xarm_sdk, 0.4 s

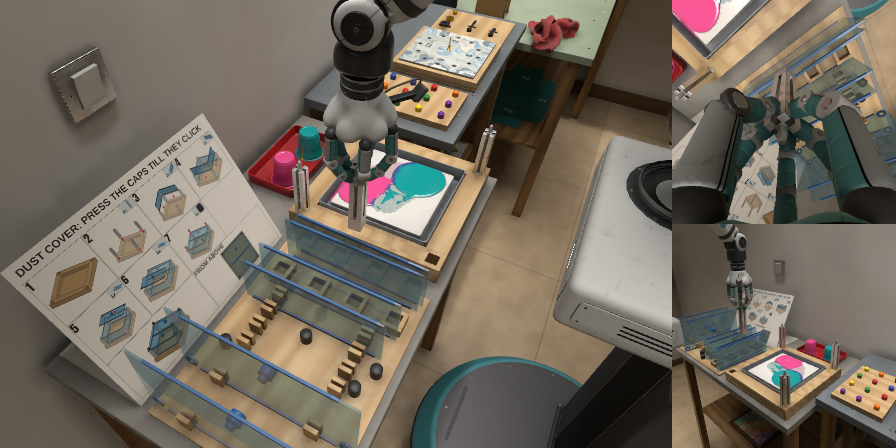R 495 93 262, 0 0 -100, -2 100 0, 16, tips 0 -19 146, 17 -4 145, 7 13 144, -6 14 144, -14 -3 146. Base. Camera 239 626 777, 33 -59 -73, -87 -49 0
arm.set_servo_cartesian([495.1, 92.7, 262.1, -179.9, 0.2, -179.1])
arm.set_gripper_position(88)
arm.move_thumb(0.0, -19.0, 146.2)
arm.move_index(17.0, -4.3, 144.8)
arm.move_middle(7.0, 12.9, 144.0)
arm.move_ring(-5.5, 13.7, 144.2)
arm.move_little(-14.5, -2.7, 145.7)
base.move(0.0, 0.0, 0.0)

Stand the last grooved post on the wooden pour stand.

arm.set_servo_cartesian([413.4, 43.4, 233.1, -179.2, -0.1, -179.0])
arm.set_gripper_position(137)
arm.move_thumb(0.0, 16.0, 119.1)
arm.move_index(-22.8, 6.9, 107.9)
arm.move_middle(-9.0, -21.1, 113.0)
arm.move_ring(7.4, -22.4, 113.2)
arm.move_little(29.5, 3.3, 103.7)
base.move(0.0, 0.2, 0.0)
